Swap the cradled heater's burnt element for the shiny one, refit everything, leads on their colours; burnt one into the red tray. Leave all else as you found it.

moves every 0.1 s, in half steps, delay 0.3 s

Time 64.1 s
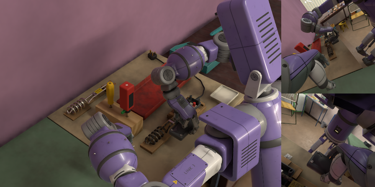C540 R546751499500600501577500436054t515512624i524581625m506581625r490542556e583696553 L490736457500600500451500413056t515489625i521418625m504418625r487417621e512692375

R500528500
R500516500
R500508500
hold
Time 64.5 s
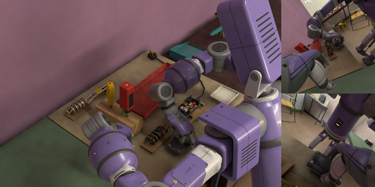C540 R545763494500600500577500436054t515511625i524581625m506581625r490543556e580703550 L490737457500600500451500413056t515489625i521418625m504418625r487417621e512692375

hold
Rt501512499i500494500m500494499
Rt501500500i500499500m500499500
Rt500499500i500501500m500501500
Rt500499500i500502500m500502500
Rt500499500i500503500m500502500
Rt500498500i500503500m500503500
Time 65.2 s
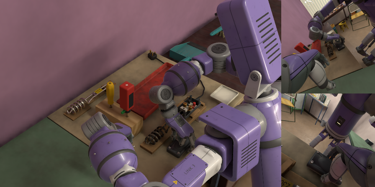C540 R545766494500600500577500436057t515510625i524582626m506582626r490543555e580704550 L490736457500600500451500413056t515489625i521418625m504418625r487417621e512693375

Rt500493500i500507500m500507500r500498504
Rt500494500r500499505
Rt500496500r500499506
Rr500499506
Rr500499505
Rr500499504
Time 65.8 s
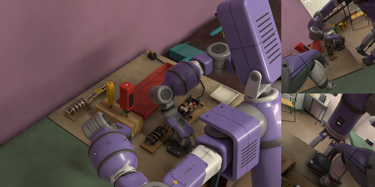C540 R545766494500600500577500436070t515504625i524589626m506589626r490542559e580704550 L490736457500600500451500413056t515489625i521418625m504418625r487417621e512693375

hold
hold
R500488500
R500468500
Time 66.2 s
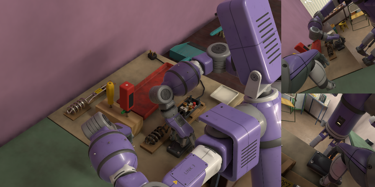C540 R545766494500600500577500436072t514503625i524590626m506590626r490540565e580704550 L490736457500600500451500413056t515489625i521418625m504418625r487417621e512693375

R501446502
R501428502e503458505
R500426500e501452502
R500436500
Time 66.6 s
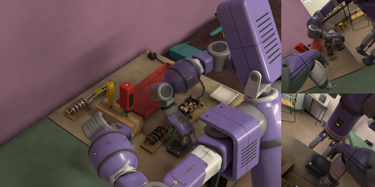C540 R545761494500600500577500436072t514503625i524590626m506590626r490540566e580703550 L490736457500600500451500413056t515489625i521418625m504418625r487417621e512693375

R500460500
R500484500
hold
hold
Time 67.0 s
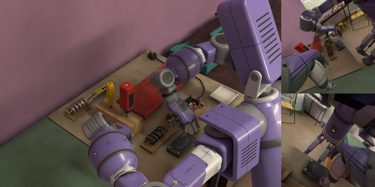C540 R545747494500600500577500436072t514503625i524590626m506590626r490540566e581694551 L490736457500600501451500413056t515489625i521418625m504418625r487417621e512692375

hold
Lt516493501i501490500m500495501
Lt543470493i502471495m500483501r500489501
Lt554447477i505450481m500457497r498473499
Lt538430460i505452475m501444484r497456489
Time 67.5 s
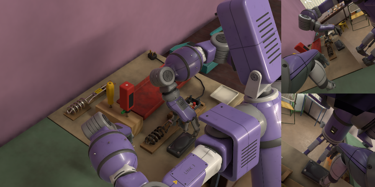C540 R545746494500600500577500436072t514503625i524590626m506590626r490540566e581693551 L490736457500600500451500413056t515489625i521417625m504418625r487417621e512692375

Lt505433454i503473482m501453480r496452477
Lt485454468i501490491r497471483
Li500496495m500489491
Lt491496500i497507507m500501501r499496496
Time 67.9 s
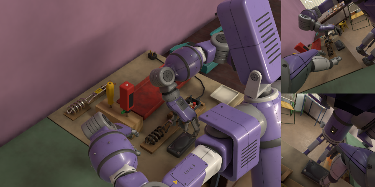C540 R545746494500600500577500436072t514503625i524590626m506590626r490540566e581694551 L490736457500600500451500413048t575430597i526365606m504368619r485381617e512692375

Lt497513510i491537523m499537518r501520513
Lt492528514i491572527m500587506r504571513
Lt480541510i495580515m502595471r507596480
Lt468546497i499554502m503565453r506575453
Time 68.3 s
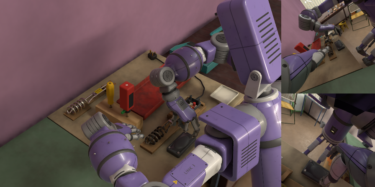C540 R545746494500600500577500436072t514503625i524590626m506590626r490540566e581694551 L490736457500600500451500413024t557398576i524364605m504353609r483360602e512692375

Lt474533493i501526497m502523463r504532452
Lt485519495i500505499
Li500501500m500501494r500500492
Lt497503498i500504499m500500496
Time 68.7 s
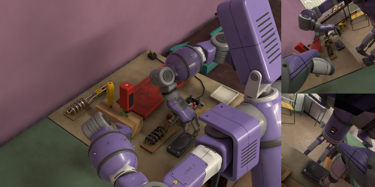C540 R545746494500600500577500436072t514503625i524590626m506590626r490540566e581694551 L490736457500600500451500413000t533443585i517446626m506454585r490459581e512692375

Rt501499500i499503500m500495499
Rt500494500i496508500m499477491 Lr500500499
Rt500489499i493512499m499458469
Rt500487498i493512498m500461455
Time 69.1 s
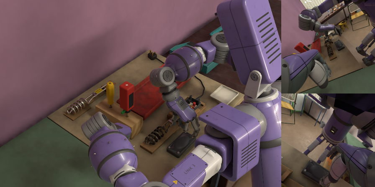C540 R545746494500600500577500436072t515503625i524590626m506590626r490540566e581694551 L490736457500600500451500413000t522455581i517450625m506456575r490460567e512692375

hold
hold
Rt500498500m500498493
Rm500500495
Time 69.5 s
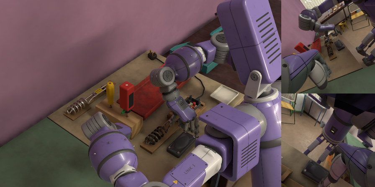C540 R545746494500600500577500436069t515491623i517604624m505546589r490540566e581694551 L490736457500600500451500413000t521456580i517452625m506456575r490460566e512692375

Rm500500496
hold
R500500500500502500500t500501501i499493502
R501500509500510500500t500507502i499488502
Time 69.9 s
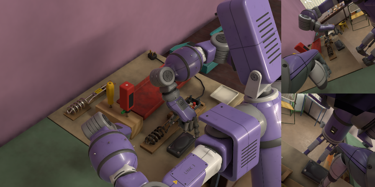C540 R545746494500600500577500436072t515488623i516606624m506544576r490540566e581694551 L490736457500600500451500413000t521456580i517452625m506456575r490460566e512692375

R503500518500520500500t501511501i500484501
R504500531500534500500t500512501i500488500
R504498541500546500500t500510500i500490500e554494543
R506498551500556500500t500510500i500489500e567490548
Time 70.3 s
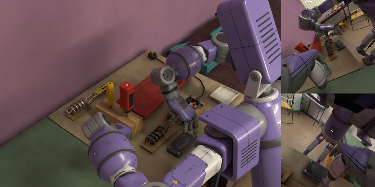C540 R545746495500600500573500432063t515491624i515596626m506544574r490540566e582694552 L490736457500600501451501413000t521456580i517452625m506456575r490460566e512692375

R506500554500562500500t500511500i500488500e573492547
R506500559500566500500t500510500i500489500
R508500558500564500500t500509500i500488500 L501500502
R507500556500562500500t500509500i500488500 L511502512502500499500
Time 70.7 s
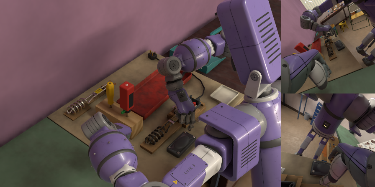C540 R546745505500600500545500410042t515505625i515581626m506544574r490540566e592693560 L490736457500600501451501413000t521456580i517452625m506456575r490460566e512692375

R507500556500562500500t500509500i500494500e576488525 L522502528507498495500
R507498556499564498500t500510500i500496500e578486521 L537504547511498495500
R507498556500566500500e573486515 L552506564514498493500
R505500553500560500500t501504499i501493498m500500499e568488511 L562506576518496490500
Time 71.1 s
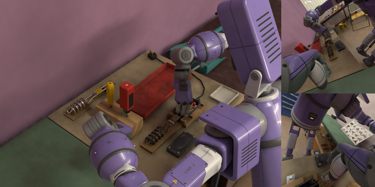C540 R548745517500600500498500400023t515517625i515567626m506544574r490540566e609692569 L491737459501600502451502413000t521456580i517452625m506456575r490460566e512692375

R505500550500554500500t500502500i500499500m501500500 L568508584522496490500
R506500540500542500500t500503499i500498499m501500500 L570508588524496489500
R502496528501532502500t501511498i501492498m500500499r500500498 L571508589523496487500
R501500516500518500500t500501500i500501500m499500500r500500501 L571510589523496487500
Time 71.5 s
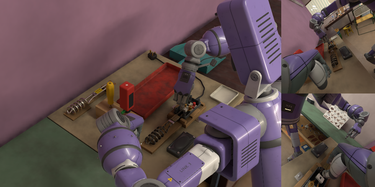C540 R549746529500600500452500412013t515525624i516563625m506544574r490540566e625689573 L503738474506599513453515413000t521456580i517452625m506456575r490460566e509694378

R502500506500506500500t500503500i500498500r500500501 L571508589522496490500
R500502500t499497501i499506501r500500501 L575510591524496489500
L572510591524494489500e457530576
L567518583520496491500e462532582
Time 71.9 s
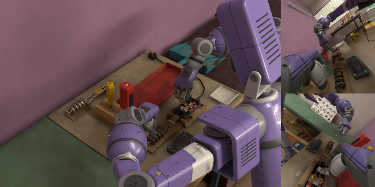C540 R549745534500600500436500423006t516531624i516560624m506543573r490540566e633688574 L518740494514595529458532415000t521456580i517452625m506456575r490460566e502697386

L558526570514498493500e469532578
L544534550509498496500
R500498500 L526536531506498498500
L511526516
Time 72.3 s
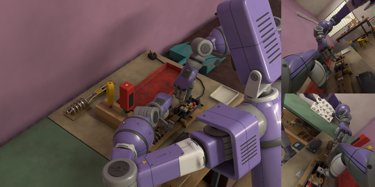C540 R549745534500600500436500423010t515529624i516564625m506544574r490540566e633688574 L533743513520588543463547420000t521456580i517452625m506456575r490460566e492703402

L502510506
L500502500
hold
hold
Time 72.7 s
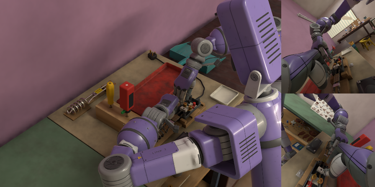C540 R549745534500600500436500423010t515529624i515564625m506544574r490540566e633688574 L538749520521586546464551421000t521456580i517452625m506456575r490460566e489710411

hold
R501514502 L501518502
R501528502 L499536503
R501538502e496510501 L499542503
R501540502 L499536503498500501500
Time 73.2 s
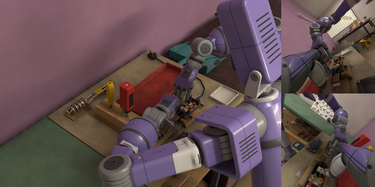C540 R549745534500600500436500423010t515529624i515564625m506544574r490540566e633688574 L538749519521586546464550421000t521456580i517452625m506456575r490460566e489710411

R501538502 L500528500
R500532500 L500520500
R502520499 L499526498
R500506500 L500530500497500499500i500501500
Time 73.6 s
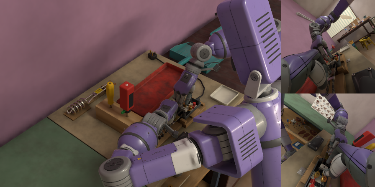C540 R549752534500600500436500423010t515529624i515564625m506544574r490540566e632690574 L538757520520587546464550421000t521456580i517452625m506456575r490460566e489714413

L500532500i500502499
hold
hold
Li500502500
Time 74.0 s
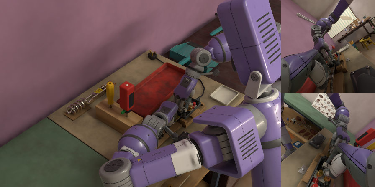C540 R550757534500600500436500423010t515529624i515564625m506544574r490540566e632693574 L538757520521586547464552422000t521456580i517450625m506456575r490460566e490714412

Li501503499
hold
R499500506 Li501506498
Li501504499
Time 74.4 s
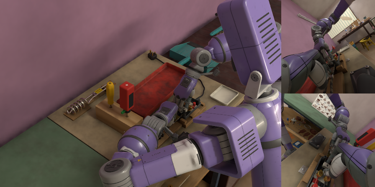C540 R550757534500600500436500423010t515529624i515564625m506544574r490540566e632693574 L538757519521585548464552423000t521456580i517449625m506456575r490460566e490714412

Li501504499
R499502503
Li501506498
Rt500505500i500497500 Li501507498
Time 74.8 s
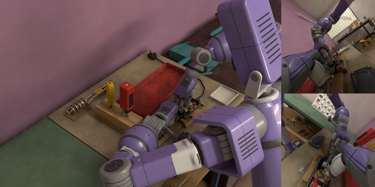C540 R550757534500600500436500423010t515529624i515564625m506544574r490540566e632693574 L538757520521585548464552423000t521456580i517450625m506456575r490460566e490714412

Li501508497
Rt500505500
Rt500504500i500497500 Li501507498
Rt500504500i500497500
Rt500502500i500496500
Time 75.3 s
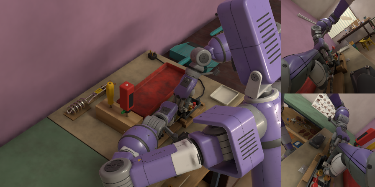C540 R550757534500600500436500423005t515533624i516562625m506543574r490540566e632693574 L538757520521585548464552423000t521456580i517451625m506456575r490460566e490714412

Rt501507497i501494498 Li501508497
Rt502522491i503480492m500500497r500500497
Rt504534482i506469483 Li502509496
Rt503528487i505474487m500500497r500500497 Li502510496
Rt502520492i503482492m500500497r500500497
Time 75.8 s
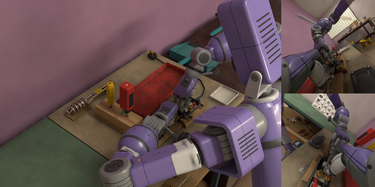C540 R550757534500600500436500423002t515535625i516560625m506543574r490540566e632693574 L538757520521585548464552423000t521456580i517450625m506456575r490460566e490714412

Rt501515495i502486495m500500497 Li502513495
Rm500500497r500500497
Rm500500497r500501497 L498532501i502511496
Li502511496
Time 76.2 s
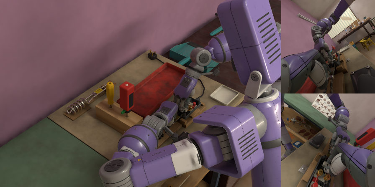C540 R550757534500600500436500423000t515537624i516559625m506544571r490540562e632693574 L538757520521585548464553423000t521456580i517450625m506456575r490460566e490714412

Rt502516494m500500497r500501497 Li502511496
hold
Rm500500497r500501498
R498498501
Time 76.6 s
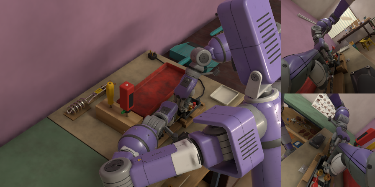C540 R550757534500600500436500423001t515536624i516560625m506544567r490541559e632693574 L538757520521585548464552423000t521456580i517451625m506456575r490460566e490714412

R498494501
R498492501m500501499r500501499
R498488501t502520492i503481492
R498484501t502523490i504477490
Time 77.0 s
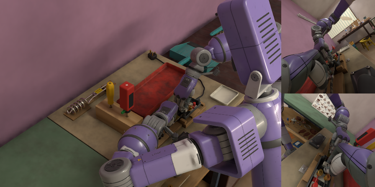C540 R550757534500600500436500423001t515536624i516560625m506544564r490542556e632693574 L538757520521585548464552423000t521456580i517451625m506456575r490460566e490714412

R498484501t503527488i505474488
R498482501t504530485i505471485
R500484500t504533483i502468482
R499492503t504529484
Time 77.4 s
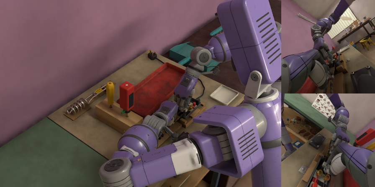C540 R550756534500600500436500423001t515536624i516560625m506545563r490543556e632692574 L538757520522585548464552423000t521456580i517451625m506456575r490460566e490714412

Rt505526486i505474485
Rt505526485i505473484
Rt501496504i498504503m500499511r500497511
Rt502497504
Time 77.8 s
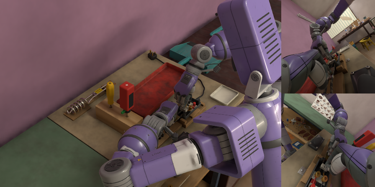C540 R550752534500600500436500423000t514545621i518553623m506545563r490543556e633691574 L538757520521585548464552423000t521456580i517451625m506456575r490460566e490714412

Ri499501502r500498509
Rt501500501i500496501 L498502501500500500500
Rt500501500i501495500m500500501
Rt500507498i501493498 L499504503i502509496
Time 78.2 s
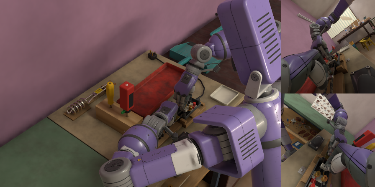C540 R550753534500600500436500423000t514543624i516556625m506543571r490540563e633691574 L538757520521585548464552423000t521456580i517451625m506456575r490460566e490714412

Rt502522490i504479490m500500498r500500498 Li501507496
R500500500t505535481i507467480m500500497r500500497 Li501506497
Rt505536480i507466479 L500506500i500503498
Rt504520489i504480489m500499500r500500499 L506502505494500502500
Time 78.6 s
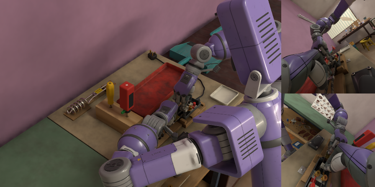C540 R550753535500600500436500423000t515542625i516554626m506544574r490540566e633691574 L538757520522585548464553423000t521456580i518457623m506456575r490460566e490714412

Rt503496498i500501498m500500502r500500502 L511502509491498501500i500502499
Rt503482500i499514501m500500503 L510508508494498502500i500501500
Rt501482501i499515502r500500502 L505518504i500499501
Rt500486501i499512502 L503524501i499497502
